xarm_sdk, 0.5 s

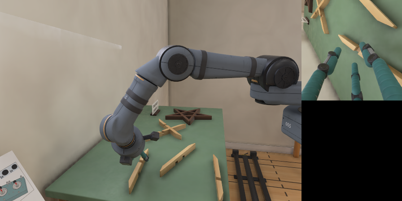R 604 -220 70, -17 -74 -65, -77 51 -38, 52. Base. Camera 574 602 486, -2 -97 -24, -100 3 -3
arm.set_servo_cartesian([604.3, -220.1, 69.7, -149.4, -41.2, -144.7])
arm.set_gripper_position(349)
base.move(0.0, 0.0, 0.0)

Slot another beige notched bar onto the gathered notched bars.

arm.set_servo_cartesian([605.7, -219.5, 63.5, -149.1, -40.8, -145.1])
